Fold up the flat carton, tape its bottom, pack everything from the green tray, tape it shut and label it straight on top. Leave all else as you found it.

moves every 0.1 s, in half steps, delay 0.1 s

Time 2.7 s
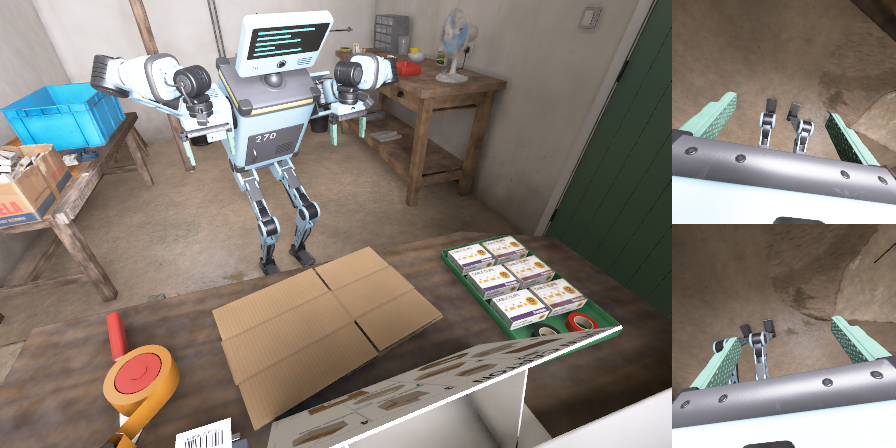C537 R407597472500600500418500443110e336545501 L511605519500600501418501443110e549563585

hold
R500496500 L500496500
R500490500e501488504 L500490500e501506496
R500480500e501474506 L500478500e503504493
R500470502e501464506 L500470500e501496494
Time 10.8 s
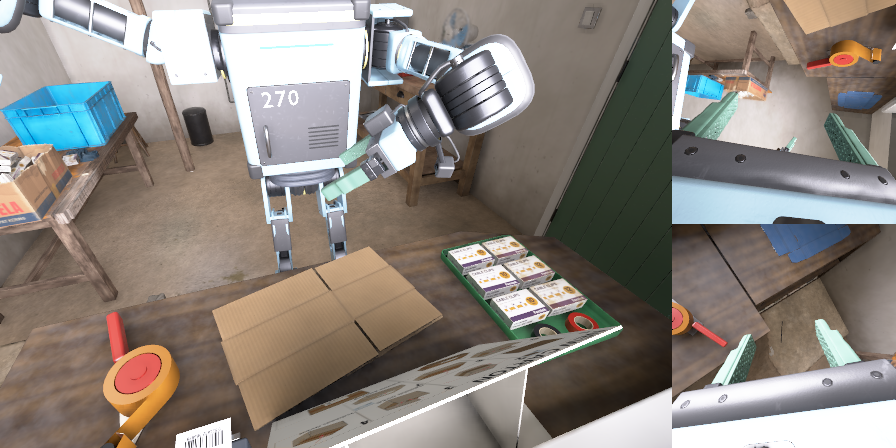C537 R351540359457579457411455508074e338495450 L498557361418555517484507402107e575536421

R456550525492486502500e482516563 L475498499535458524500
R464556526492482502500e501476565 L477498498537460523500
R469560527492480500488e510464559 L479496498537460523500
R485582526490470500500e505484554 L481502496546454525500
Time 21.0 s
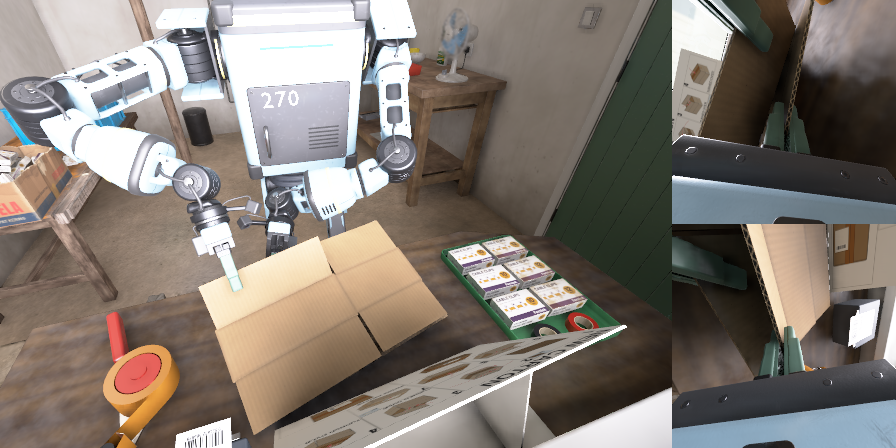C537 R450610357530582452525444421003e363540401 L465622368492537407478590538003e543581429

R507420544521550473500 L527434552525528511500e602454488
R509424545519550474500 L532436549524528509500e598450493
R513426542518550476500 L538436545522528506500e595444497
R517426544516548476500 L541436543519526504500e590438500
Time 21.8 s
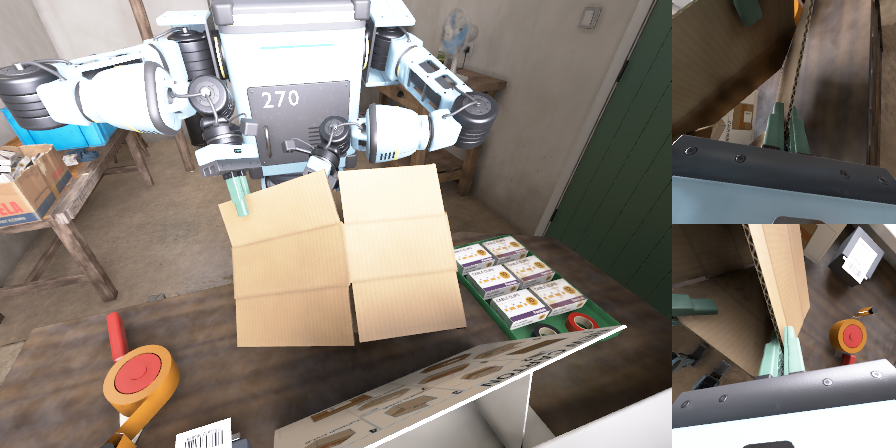C537 R458579375522585452447469421003e369532396 L480593387457561433491571570003e581554429

R529438535509548486500 L555440532518518500500
R532454528513550481500 L560456533520512500500
R531478524516554476500 L564478534524506497500
R532496518517556474500 L567492531526502497500
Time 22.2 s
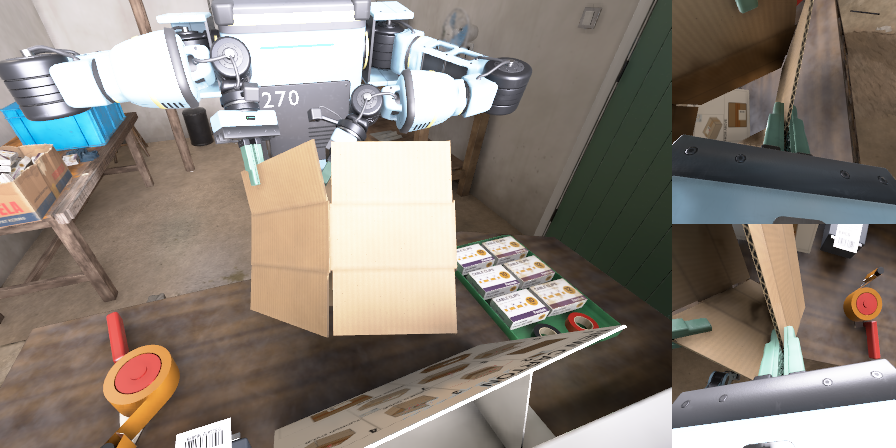C537 R465570382516587454419486443003e381529390 L492584394449569448498559581003e595540437

R535502513517558474500 L573498528526498497500
R536502509520560478500e552510484 L578496523524496497500
R540500504521560482500e556506485 L581492516524496497500
R541496500522562485500e558506486 L581488506525496495500
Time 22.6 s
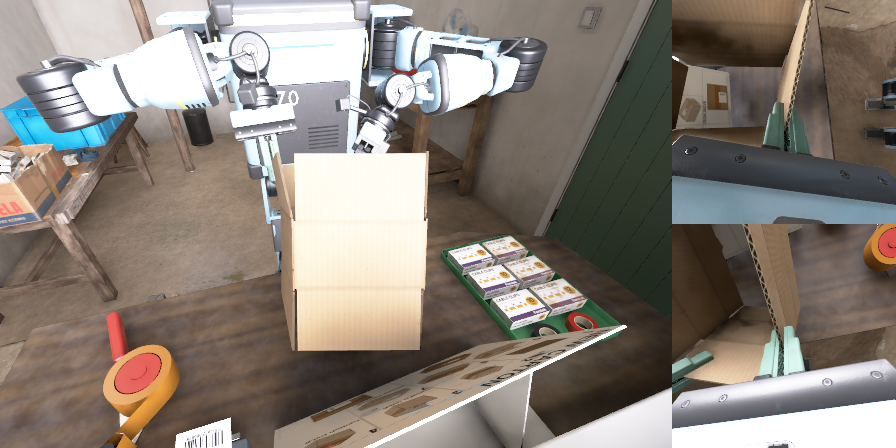C537 R473570385515591461402508483003e392532387 L507582399449577462498544590003e606531450

R540496494524562487500e561508488 L579484498525496495500
R541496490525562491500e557490491 L580482490524496495500
R540496484525562493500e553478491 L578482482524496495500
R540492478526562497500e554480495 L576478471524496495500
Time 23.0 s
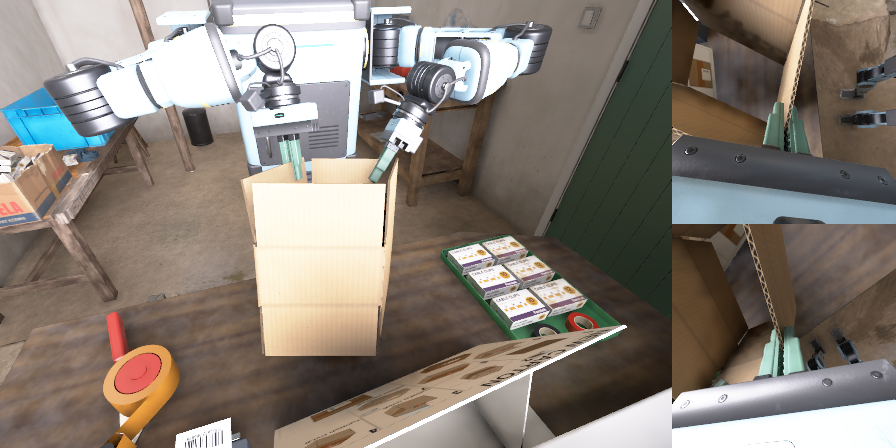C537 R483569383509596474406517530003e403530385 L523578397449583476498527596003e611526459

R538498474528560498500e555496497 L570484463524496497500
R534496467527560501500e553494500 L566482454522498498500
R531500463529560504500e551480500 L561486449522496496500
R528504458530562506500e551480500 L556492442522496496500
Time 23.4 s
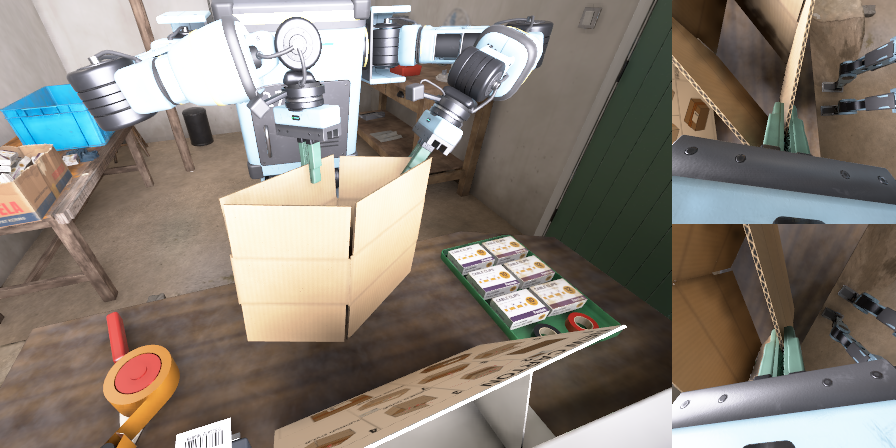C537 R491568377503600493429507570003e414529384 L536574388449585491498509600003e610525456

R527506464528556507500e551492502 L551496441520500496500
R532514496518534507500 L548508464513514495500
R535518532505508505500 L545516491503530495500
R541522553499494504500 L540522508499538496500
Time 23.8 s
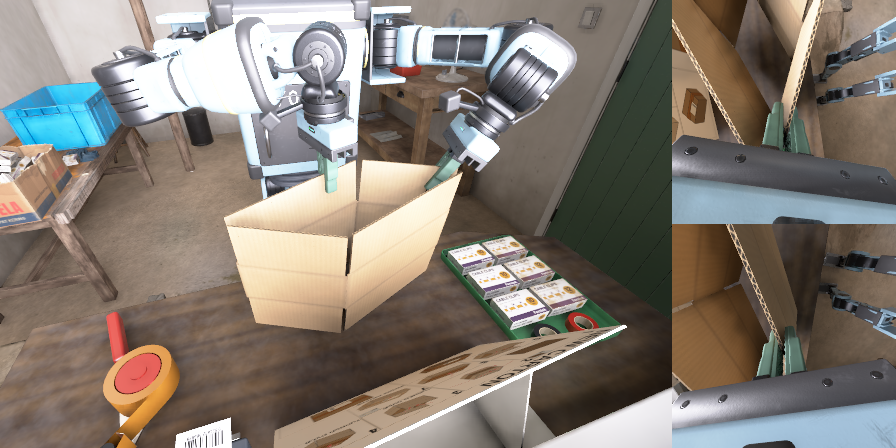C537 R498570375501600506446495584004e423529385 L546575381449586507512499599004e605526448

R544522556498492502500 L536522509497538496500
R547524554500490502500 L532522506497540496500
R549522549502490502500 L529522504498540498500
R551522549503490504500 L528520507498540498500e486502482
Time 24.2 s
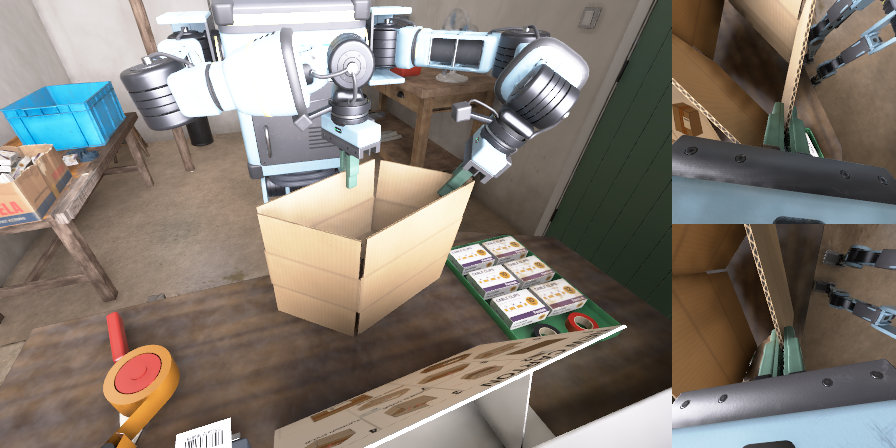C537 R509575387500600505440496580003e433531387 L553580383454586523543499590003e602529444

R550522547502488502500 L526522509498538498500e489500484
R543530540502490502500 L522528506498530498500
R533538530502492502500 L515538505498522498500
R518526517 L509524502498514500500
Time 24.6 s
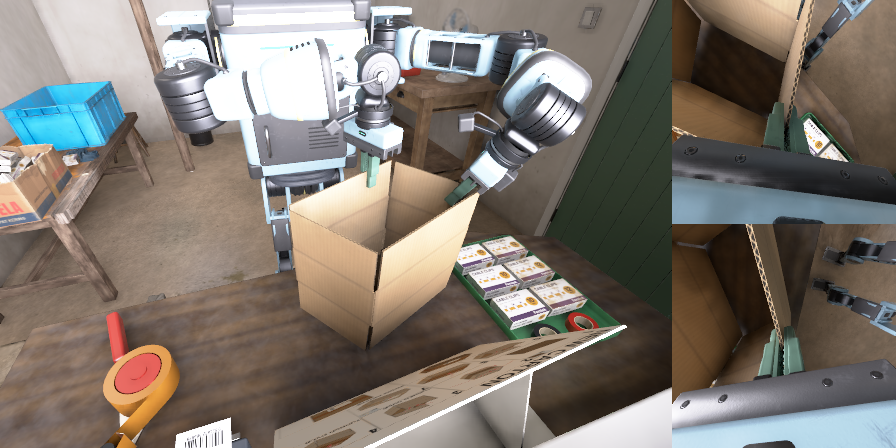C537 R518581395499600504436496577004e443534390 L558586385461587532563499578003e600531441

L504512499
R498508500
hold
hold
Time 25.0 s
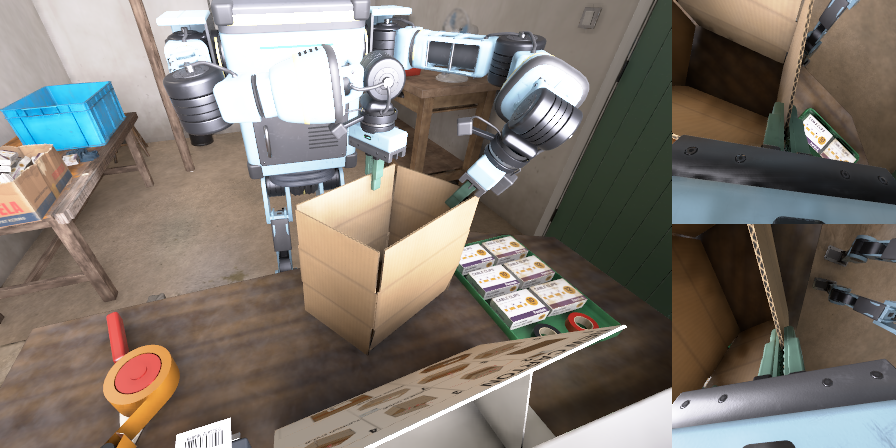C537 R519582395500600503436497577004e443535390 L558586385463587532565500576003e600531441

R496504501506496501527 L500508500502500502527
hold
R498502500
hold
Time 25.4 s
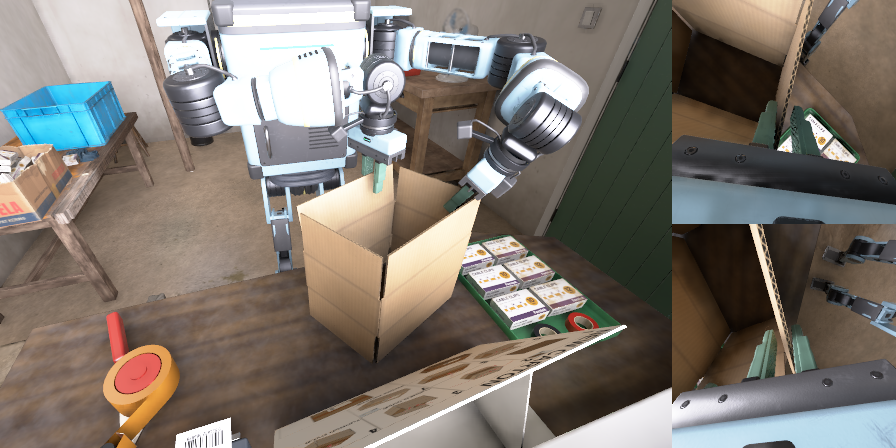C537 R519583396499600505435495576031e443535390 L558588385462587533565499576030e600531441

hold
L500500500
hold
hold
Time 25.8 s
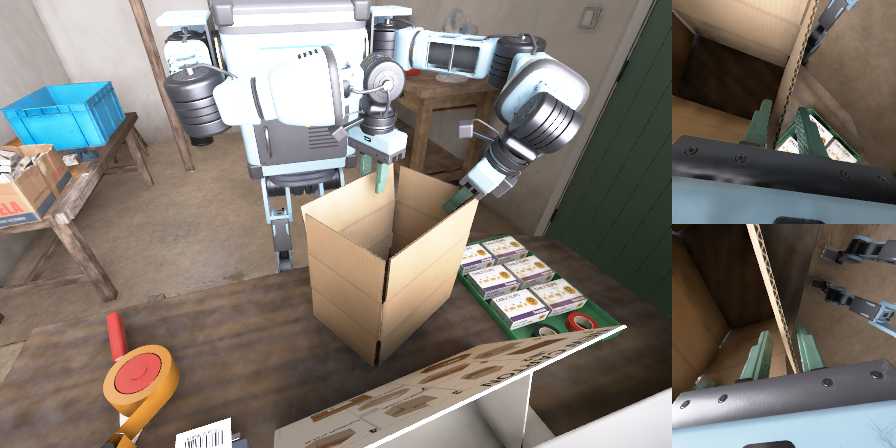C537 R519582396499600506434495575031e443535390 L558587385462587533565500576030e599531440

R500476498 L509478492
R501432496e504456501 L524440479
R501400494 L531410473
R499394496e505426505 L524404479
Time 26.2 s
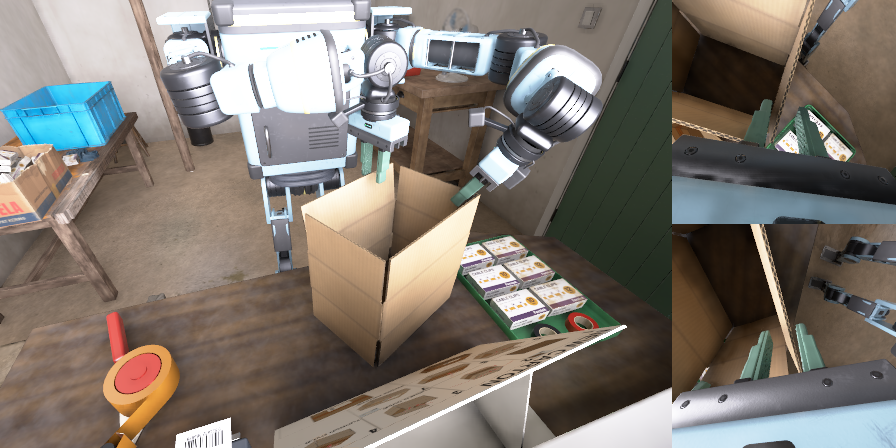C537 R519569395499600506434495575031e444527390 L563576381462587532565500576030e598527439

R500424498e503434505 L512430489
R500462500 L503464495
hold
hold
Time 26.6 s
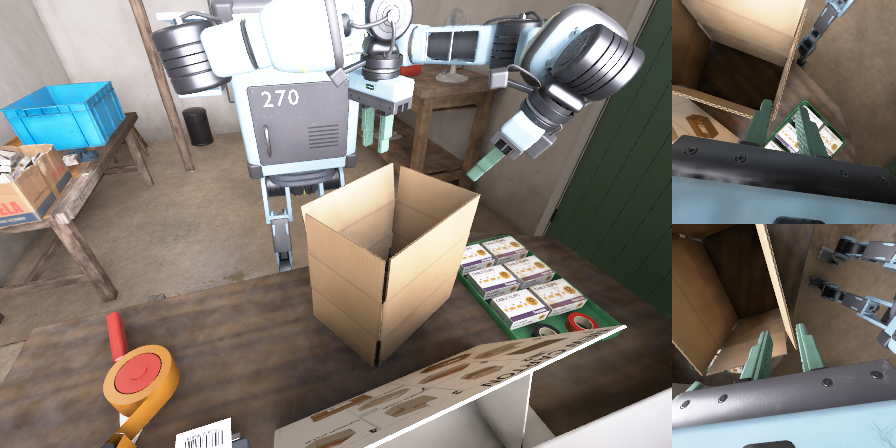C537 R519559395499600506434495575031e444519391 L564567379462587533565500576030e596523438

hold
B499501499
R500500500 L500500502 B498504497
B498508493
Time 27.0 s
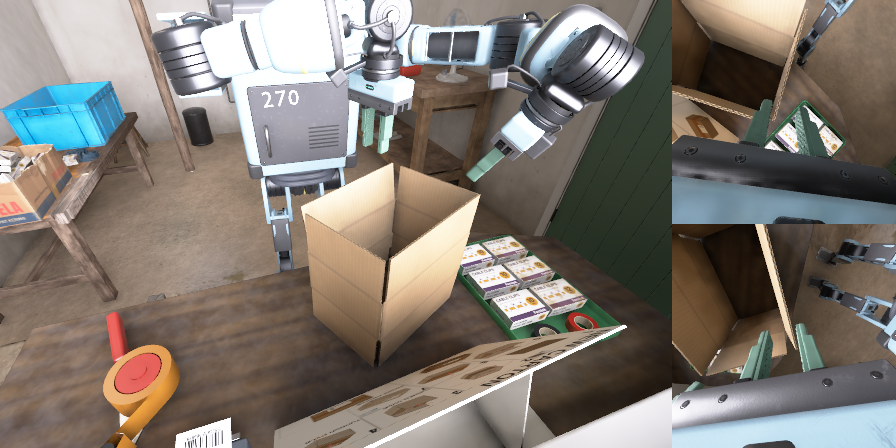C537 R519559395499600506435495576031e444519392 L564566380462587533565500576030e597523438

B497512489
B495517485
B494521482
B494524479
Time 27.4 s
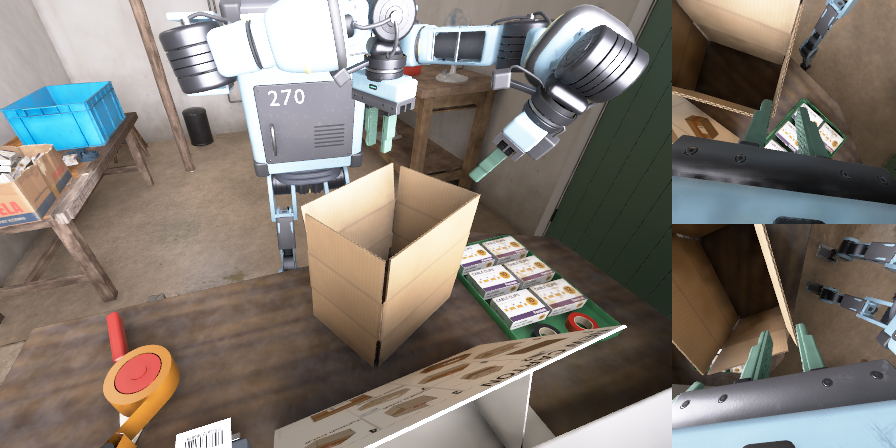C537 R521559396500600506438495578031e446519396 L566566379464587534568500573030e601523436

B493527476
B492530473
B491533471
B491535470
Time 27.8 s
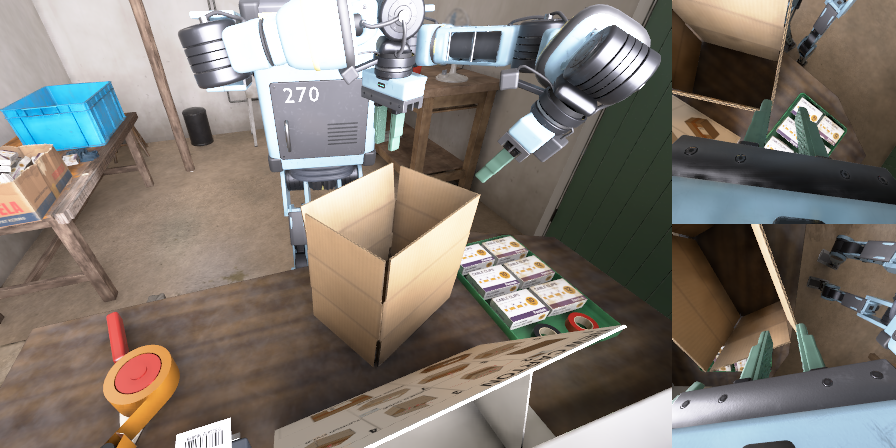C537 R526559398500600506444495583031e451519404 L569566378467587537574500567030e609523432

B491537468
B491538467
B490538466
B490538466
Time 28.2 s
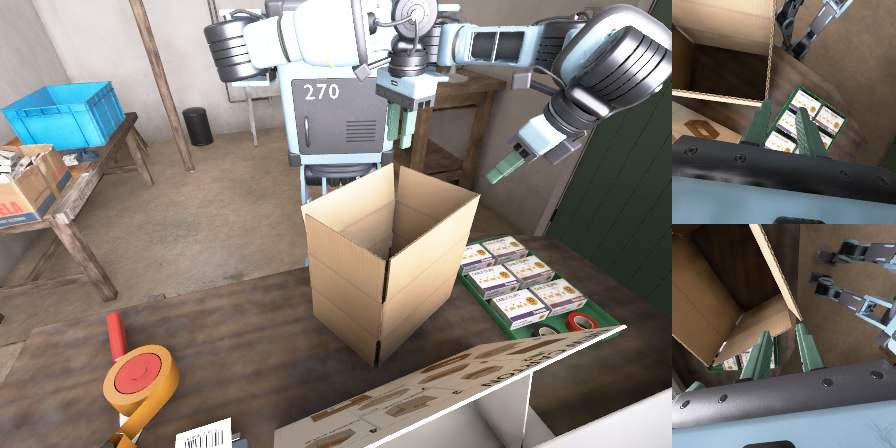C537 R533559401501600506453495588031e459519414 L573566376470587540580500560030e618523426

B490538466
B490538467
B491537468
B491535469
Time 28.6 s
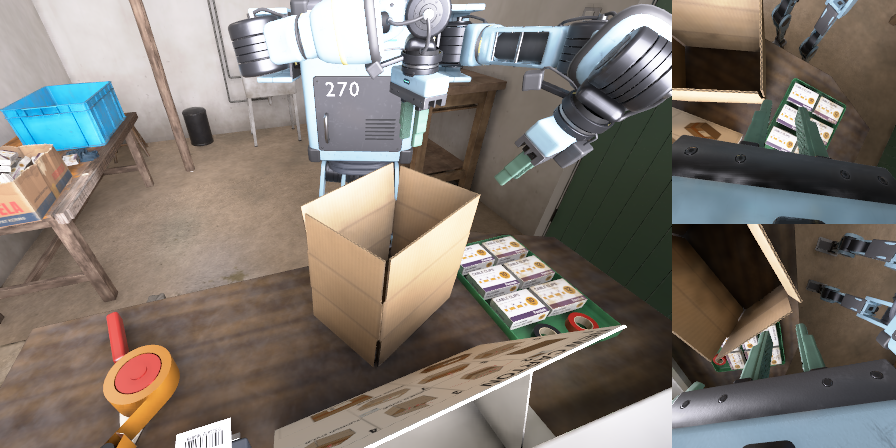C537 R539559403501600506462495592031e467519423 L577566374474587543586500552030e626523419

L500500498 B492533471
B492530473
B493527476
B494523479
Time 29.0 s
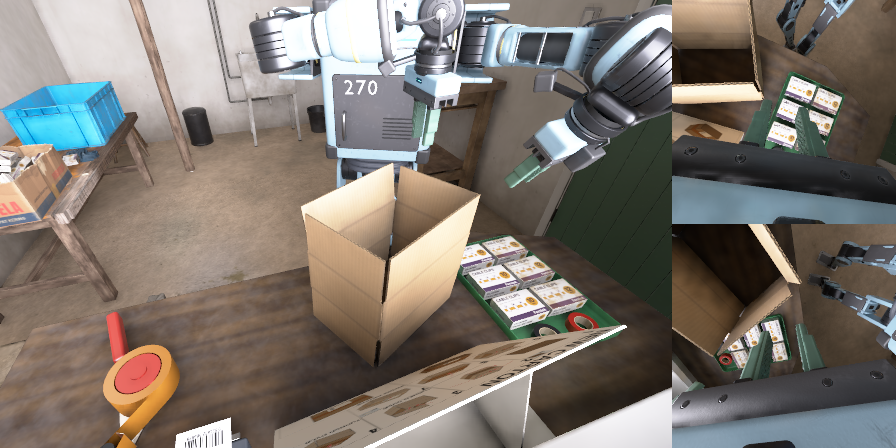C537 R545559403502600506469495595031e474519430 L580566372478587545590500544030e633523412

B495520483
B495516486
B496512489
B498508493
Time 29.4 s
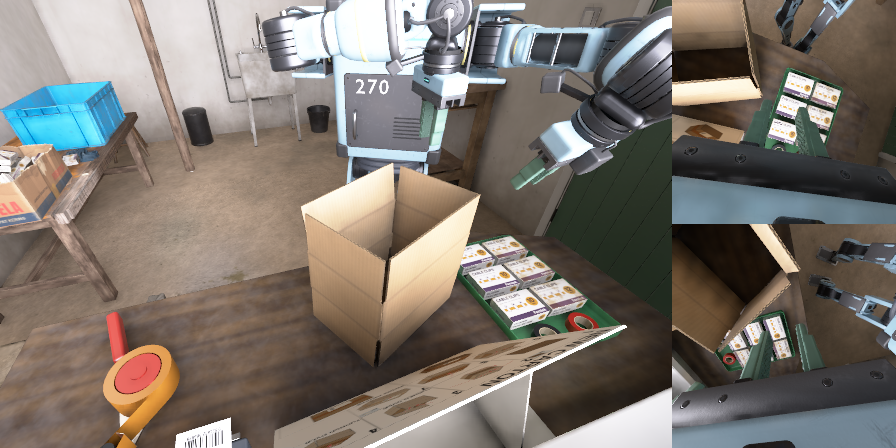C537 R548559404502600506474495596031e478519433 L582566370480587546592500540030e636523409

hold
hold
hold
hold
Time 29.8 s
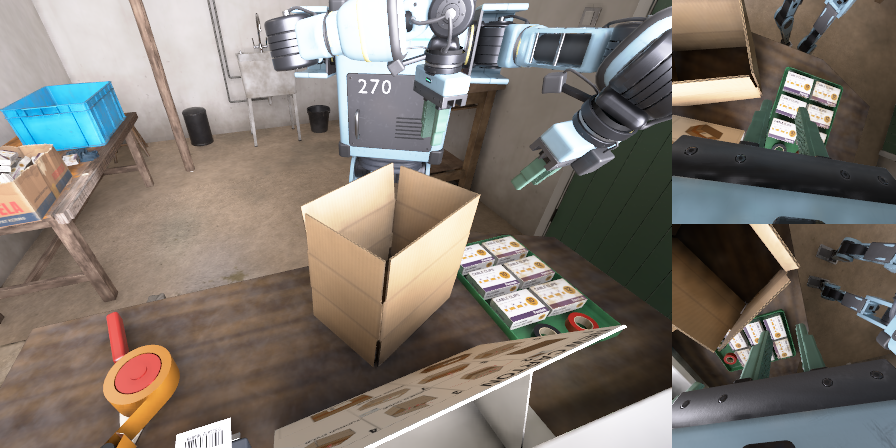C537 R548559403502600506474495596031e479519433 L582566370480587546592500540030e636523408

hold
hold
hold
hold
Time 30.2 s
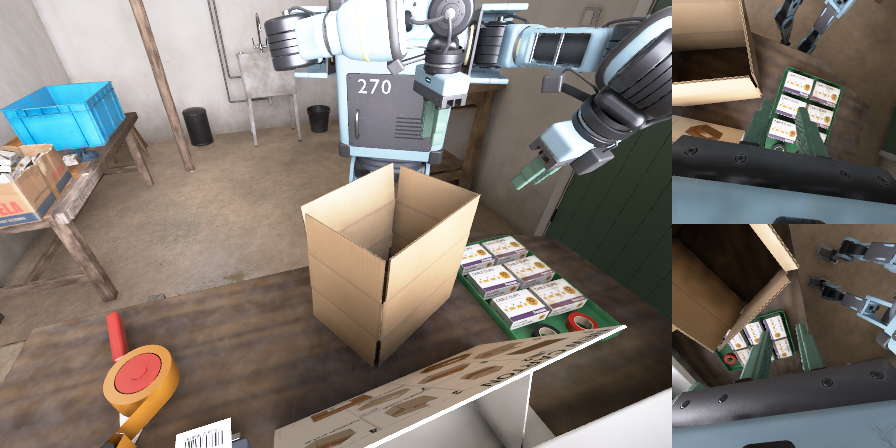C537 R548559404502600506474495596031e479519433 L582566370480587546592500540030e636523408

R481506477492476491515 L488500511486476501512
R462512455485452485500 L476498521471454500500
R452512444480440482521 L473494528465442501524
R453508440477428486500 L471494526464434503500
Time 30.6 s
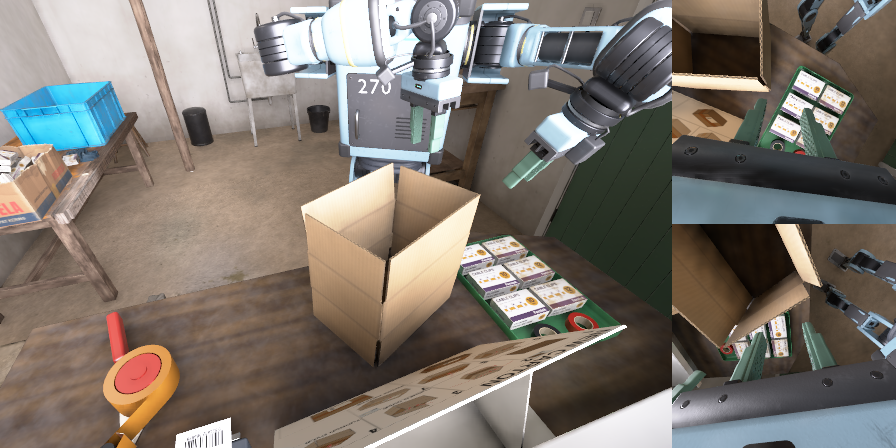C537 R540561394512599497442510581058e470522434 L577566375469593519573510567055e649522414

R456506431472420491511 L474498522466426505514e566486546
R460502433469418498500 L477500519473426506500e546486536
R460500435470418502511 L481502518481426506517e529490525
R457498437468416504500 L483502518489428506500e517494515
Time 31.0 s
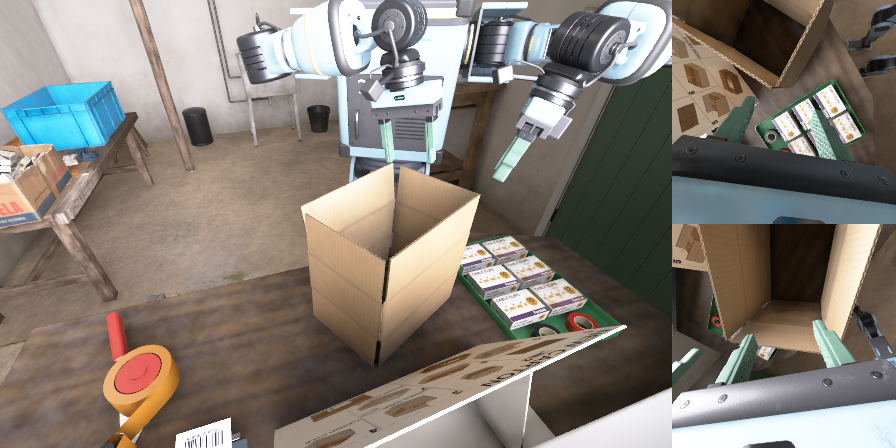C537 R532561382519597486410523537081e463525435 L573566378466593486534526590082e659519422

R455498438469418506504 L486506521496428509517e503494505
R451498438469422508500 L483508528504428509500e495492497
R445502440469424510500 L479510537513426512500
R437508441470428512500 L471512551521428512500
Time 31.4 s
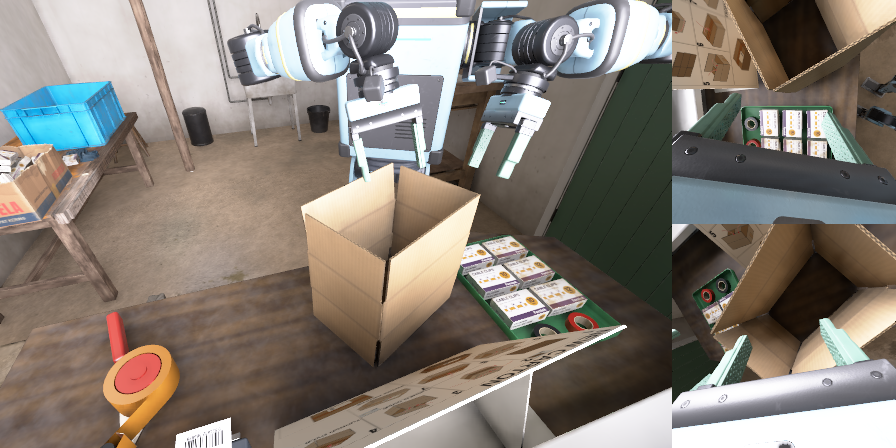C537 R522562369525594476405519476085e457527437 L569568384472591471481524595099e659518421

R435510442474434511500 L465512558525432511500
R436516447478444511500 L463514558526440509500
R442520455484454509500 L460516557525448505500e453490471
R447520462487466509500 L462514553521456504500e452486473
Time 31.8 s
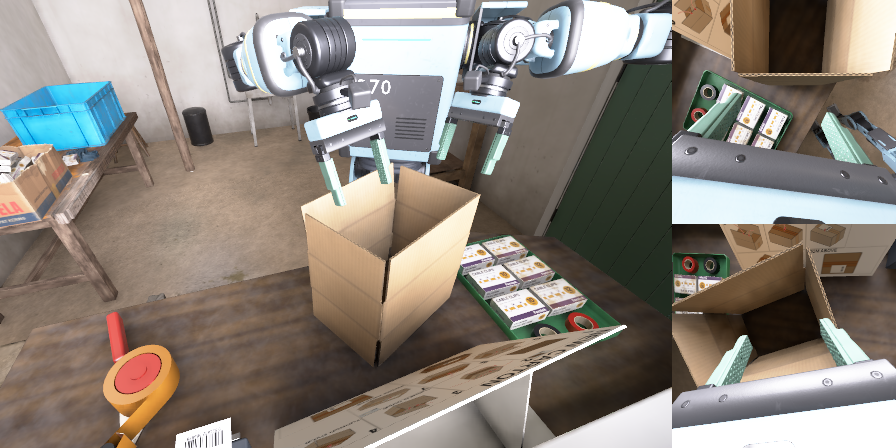C537 R508565357529592472423505437085e455529438 L561571397478595476440506580099e650517416

R457518470491476506500 L466510544515468503500
R476514484 L480508524508484500500
R495502495
hold
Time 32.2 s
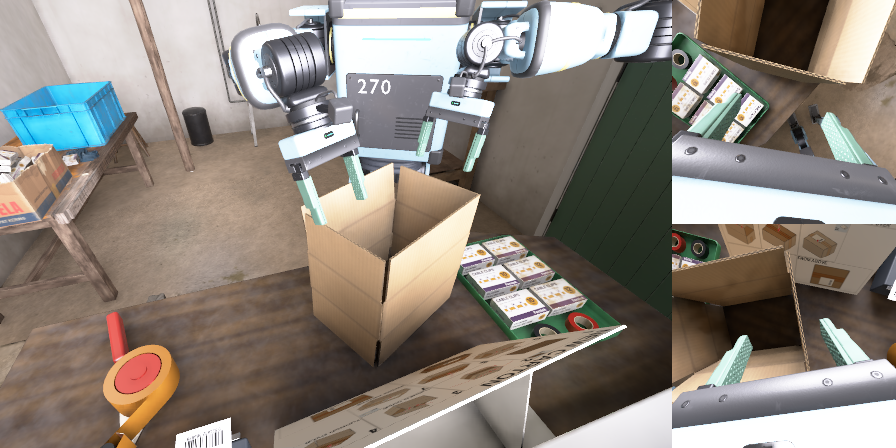C537 R502567353530591472430501429085e455530438 L557572403481596480429501570099e644515412

hold
R504524507500504502500 L503518483502504502500
R509546516500508502500e483518507 L502536467502508502500
R516550521501508504500 L492536459500508502500
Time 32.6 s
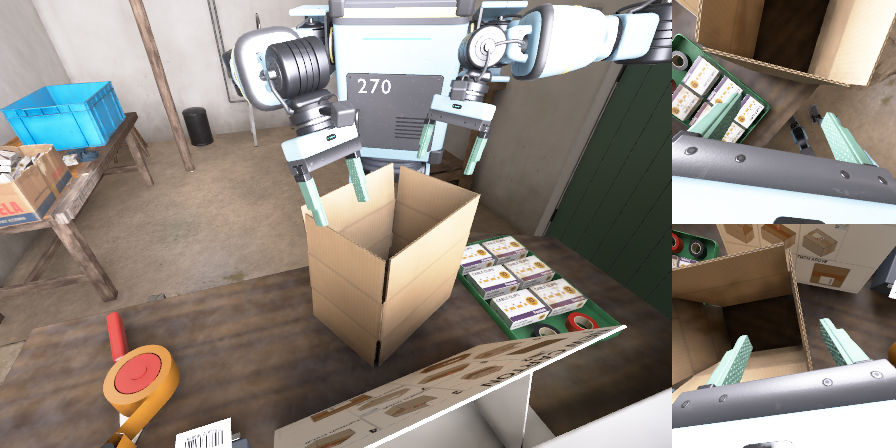C537 R503572355528592471428500431085e453533438 L557576399480596482431499572099e645518412

R523532524503504504500 L479524457496504503500
R528522527507502507500 L465516458491502508500
R531518531510502510500 L457516458488500513500
R533516530513500512500 L455520458485500517500
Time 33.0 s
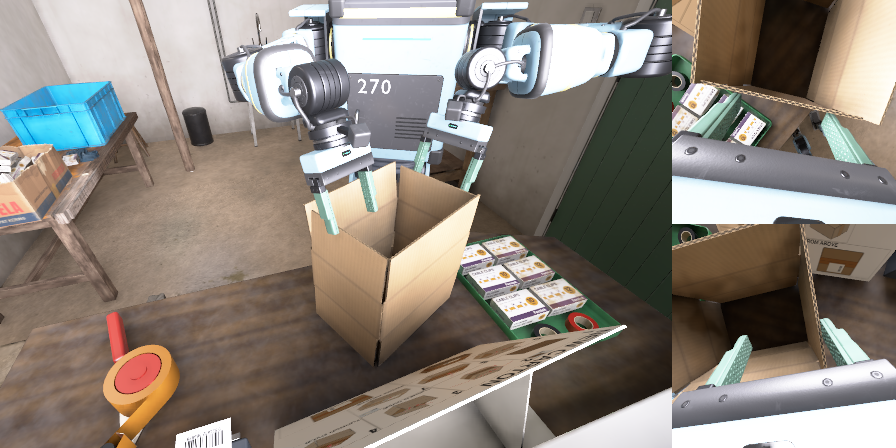C537 R509578360522594474426499433085e454534438 L550581390475594477432499574099e641522410

R532518528515500511500 L457526460482500520500
R530524527517500513500 L462536465480500520500
R530528527517500513500 L467544468480498520500
R527536525514498509500 L474550475478498523500e505546503
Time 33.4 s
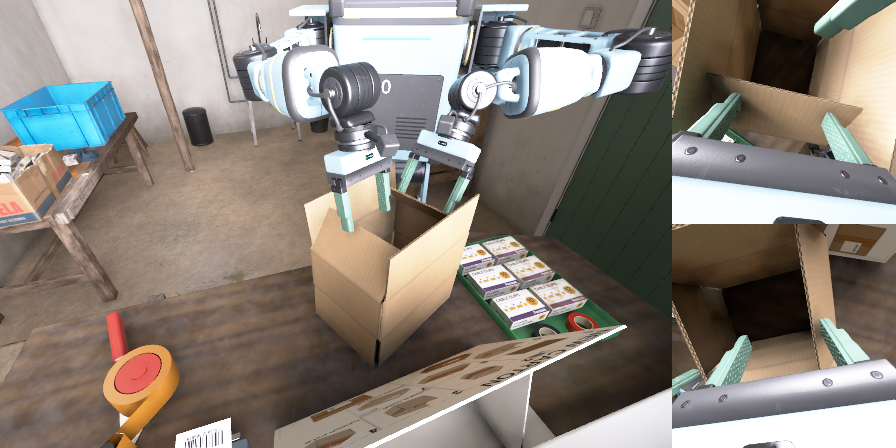C537 R515582366512598484426498433085e462533436 L542588383461585465433499574100e639530409

R527542523512498508508 L482552481478498523500
R525548524 L492544491483500518500
R523554522504500501518 L497532496490500512500
R520558520e502526502 L500518500
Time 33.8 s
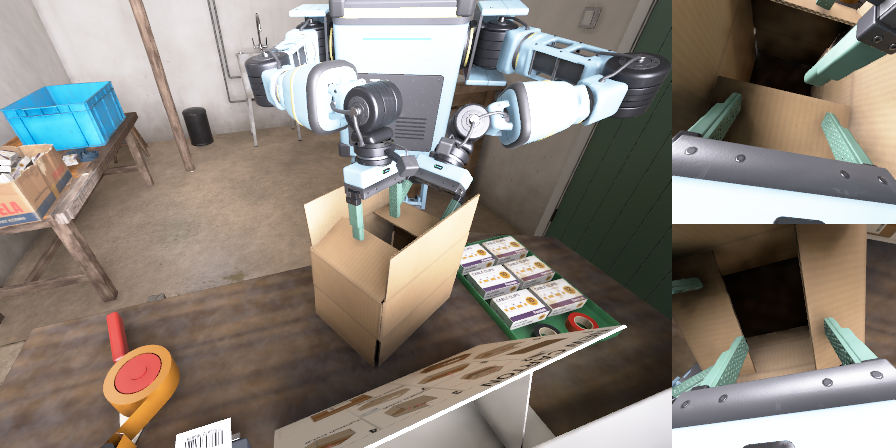C537 R520591371508599489426499432107e466538435 L540596380450574455433500574099e642539411

R517556515e503524504 L502502502498498502500
R512538510 L513464512
R505514505 L525424522
R503506504500500498500 L537404533e540440518
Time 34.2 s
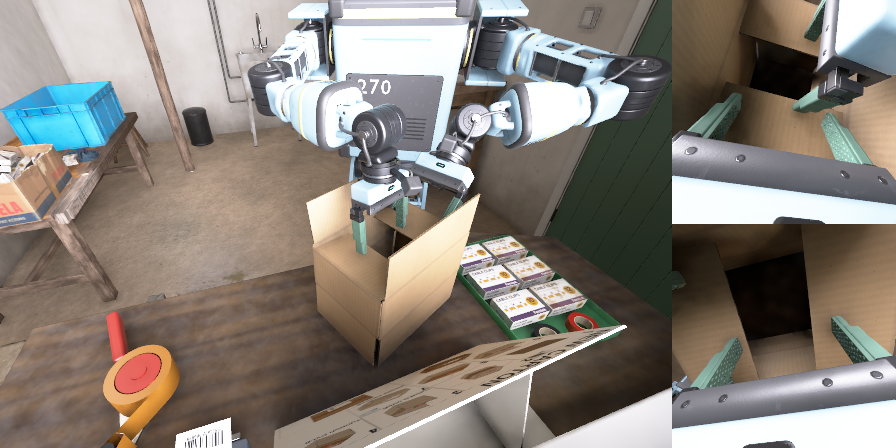C537 R522598373508599490426499432110e466541435 L542589382449573454432500573099e646536413

L544410538502504498500
L537416523496518491500
L523422502491532484500
L514432479489544474500
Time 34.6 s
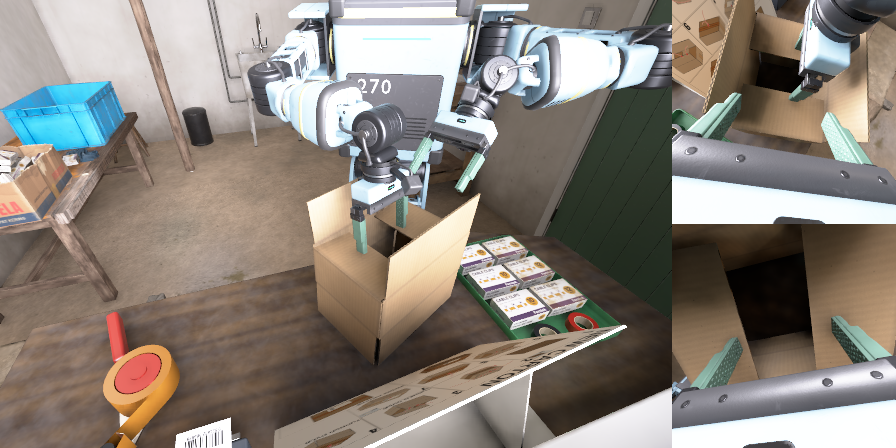C537 R523598373508599489426499432110e466541435 L549570387449574457442506581099e654524418

L513444461487550468500
L514456448487552464500
L518468439488552462500
L521482433490554459500
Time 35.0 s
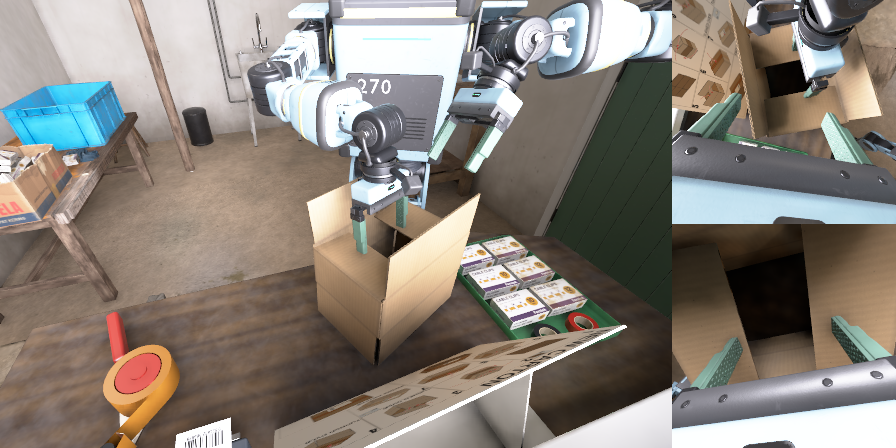C537 R523598373509599489426499432110e466541435 L553561377455584469479524595099e651515417

L522492428494556458500
L524506426500558457500
L524518424504560458500
L518534429509560465500e418502466
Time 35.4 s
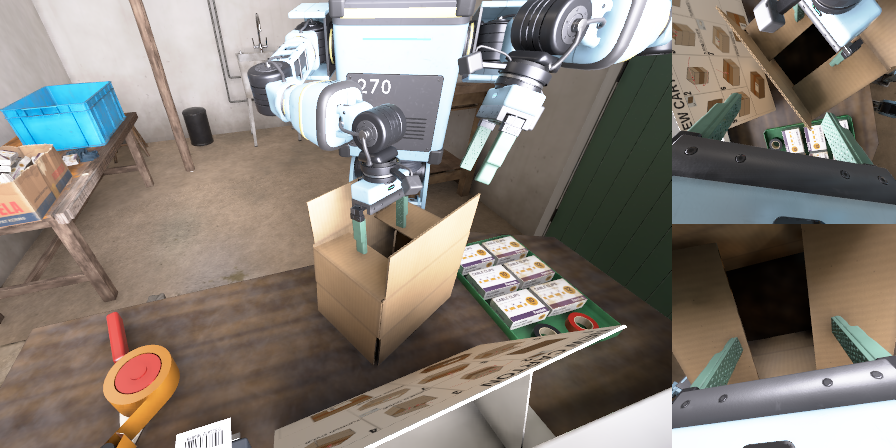C537 R523598373508599489426499432110e466541435 L557561361472595484528524593099e638513410

L514544436515558471500
L506552448520554480500
L497560464525546491500
L488560482525536501500
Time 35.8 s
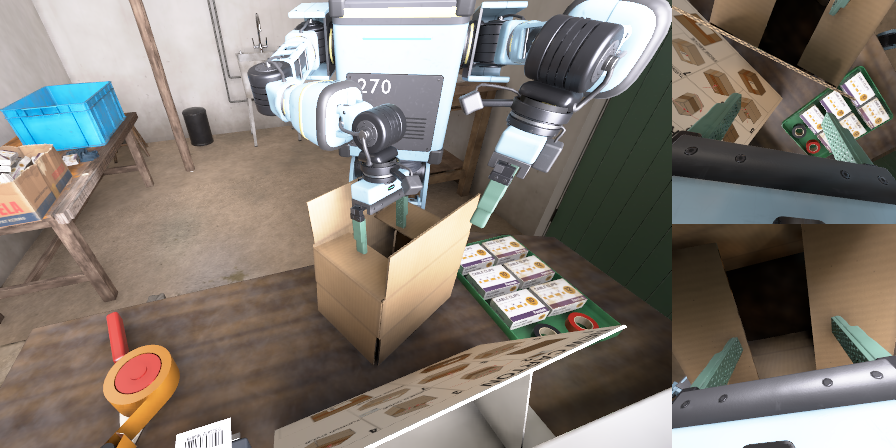C537 R523598373509599489426499432110e466541435 L558571350483598508565505576099e618519404

L485556495522526508500
L488536500514514507500
L496514499
hold
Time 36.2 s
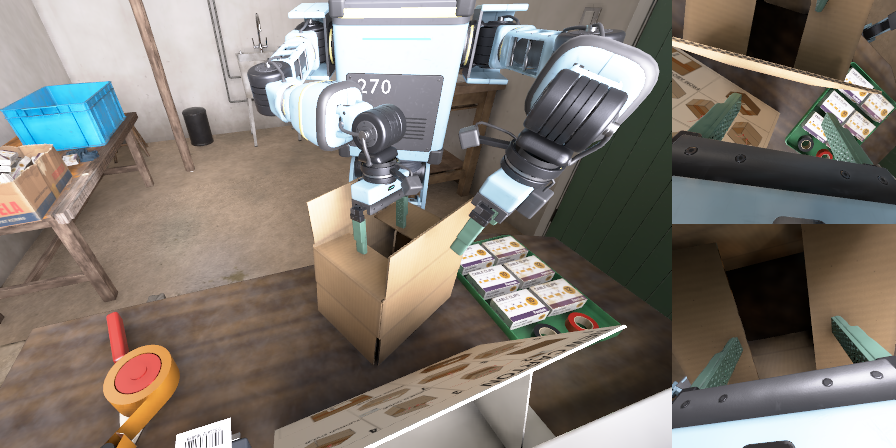C537 R523598373509599489426499432110e466541435 L556579349481596521574500567099e609525402

L502502500
hold
hold
hold
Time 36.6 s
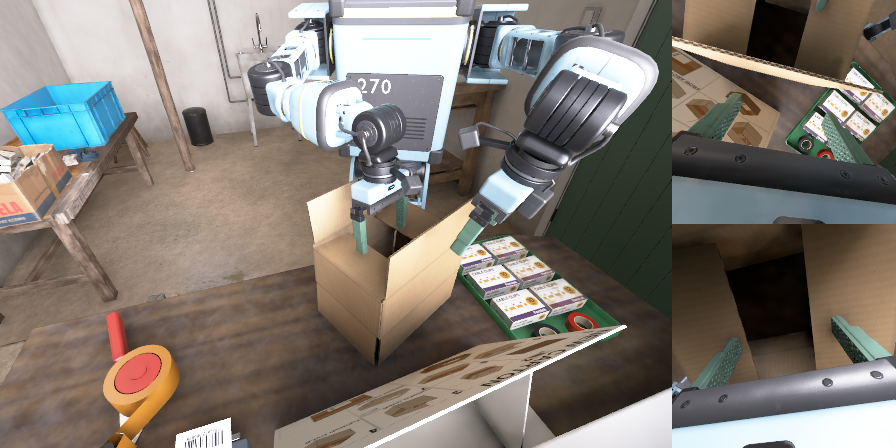C537 R523598373509599489426499432110e466541435 L556579350481596521574500568099e609525402

hold
L500500498
L502500498
L502500498
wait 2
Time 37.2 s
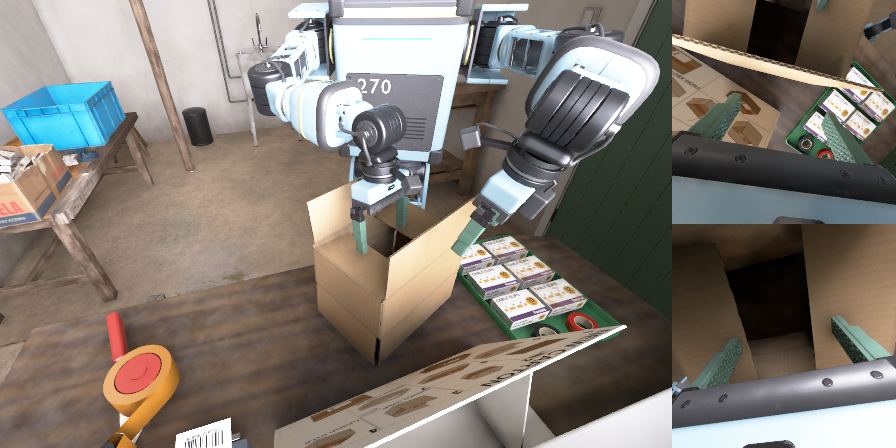C537 R523598373509599489426499432110e466541435 L556579349481596521574500568099e609525402

L480496520500504500500
L459492541500508502500
L453496552505506507500e512496500
L454508554513502512500e508506500
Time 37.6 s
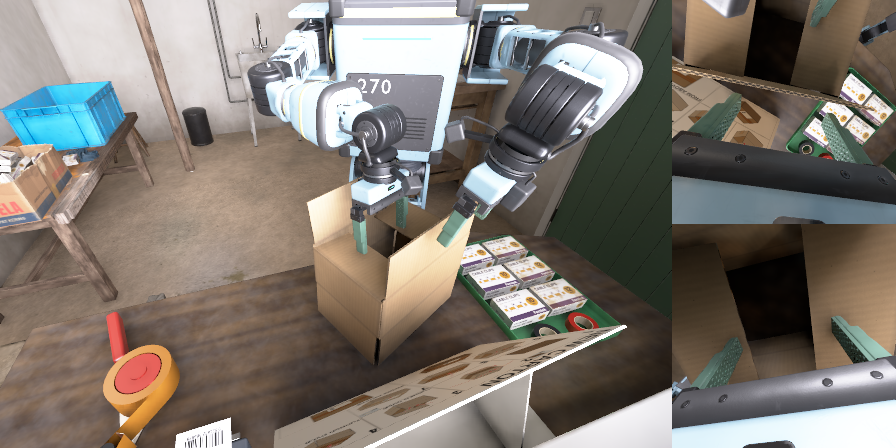C537 R523598373509599489426499432110e466541435 L550578356480595523576500565099e611525403

L455522552517500513500e504522499
L457532549519502515500e502534498
L462546544520502516500e498542498
R502496498 L467556539520502516500
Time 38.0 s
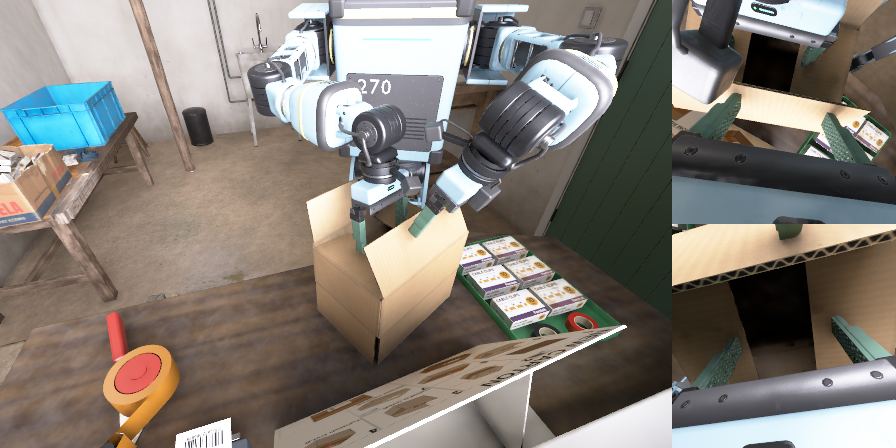C537 R522599373508599490426499432110e466541435 L541584366470589534576501565099e612530402

R500458500 L477564527519502515500
R498420502 L485568519519502515500
R496398503 L496548509512500508500
R493398505e489444498 L501524504505500503500
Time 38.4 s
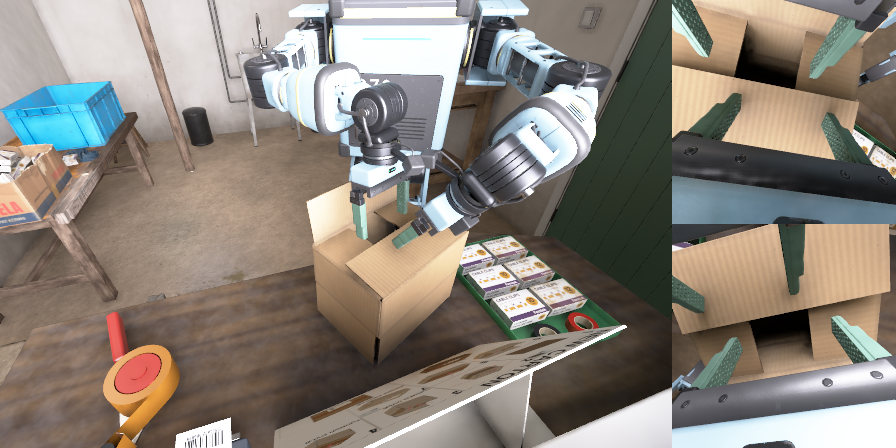C537 R522584374509599489426499432110e464534435 L538595370462581544576500565099e609540403

R485412517e478450504
R474432532e459464510
R458462553
R443486571
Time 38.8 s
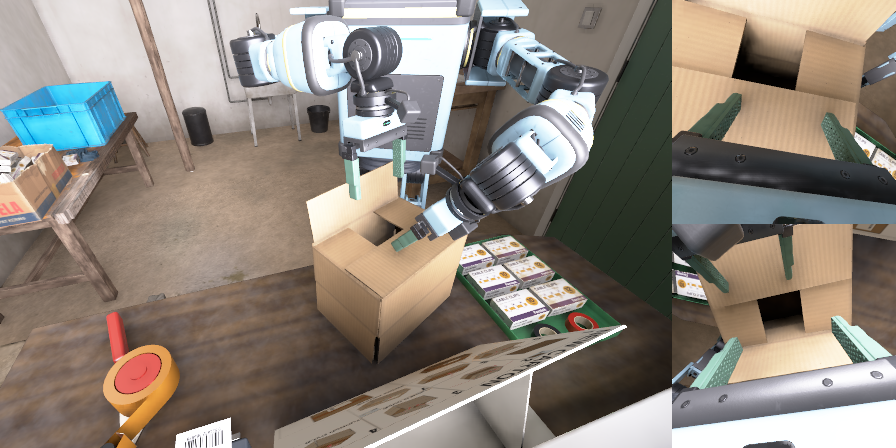C537 R517570381509599489426499432110e455527438 L538595370461581545576500565099e609540403

R438494578
R440500577
R455518560497502495500
R471538538489502488500
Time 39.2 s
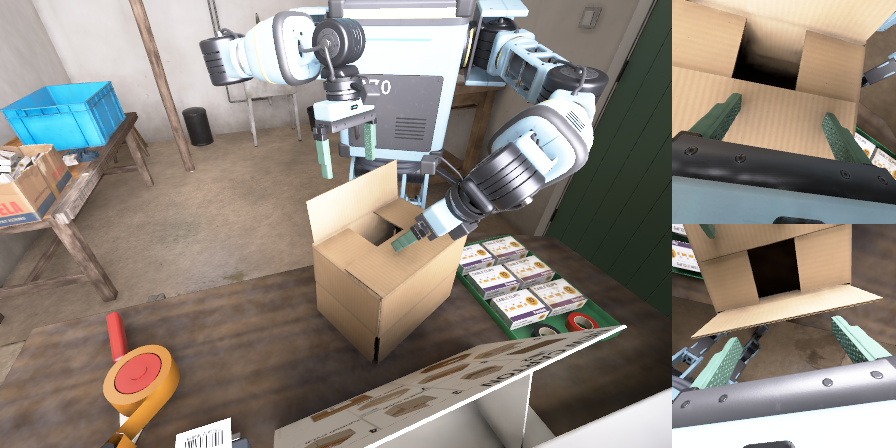C537 R505570396510599487426499433110e437529447 L538595370462581545576500565099e609540403

R489556516482504483500
R502560498482504483500
R513538483500504500500e513512491
R521506473520502516500 L502508500500500500500
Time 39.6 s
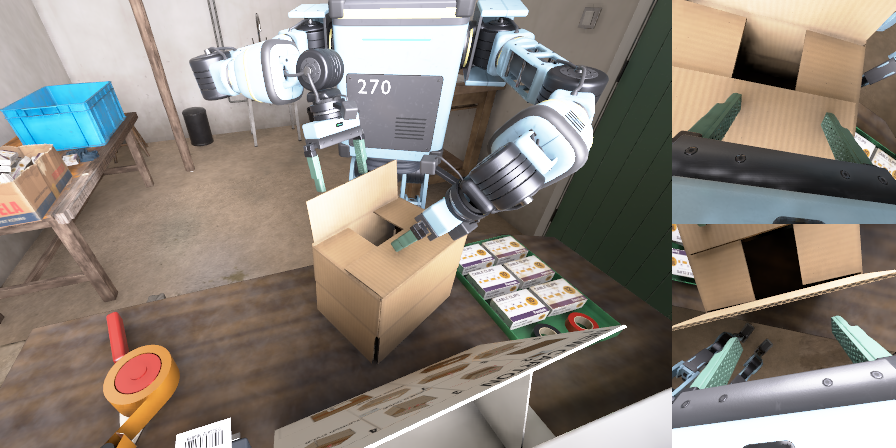C537 R504581397517596479424499435110e432537451 L537595370462581545576500565099e609540403

R533486463520500516500
R538488458512500510500
R540498453502500502500
R541508451495500497500
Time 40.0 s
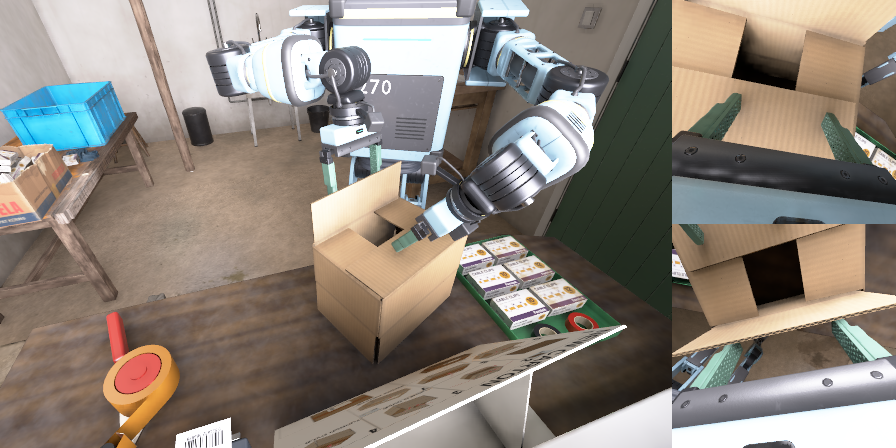C537 R513579387510599488424500435110e446533442 L538595370462581545576500565099e609540403

R542522453491502494500
R540534455490502492500
R533546461490502492500
R528556466491502494500
